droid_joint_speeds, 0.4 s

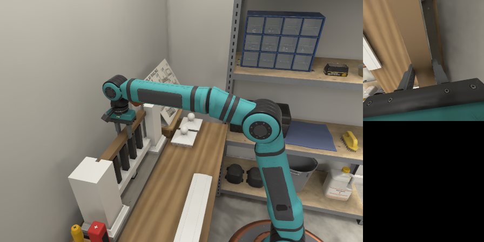R joints -40 15 76 0 89 85, 632 484 1015, 0 0 -100, 71 71 0, 38. Base. Camera -238 686 1637, 73 -41 -54, -50 -87 -1

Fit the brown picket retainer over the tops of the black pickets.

[0.00, -0.01, 0.09, 0.00, -0.08, 0.00, 0.74, 0.000, 0.000, 0.000]
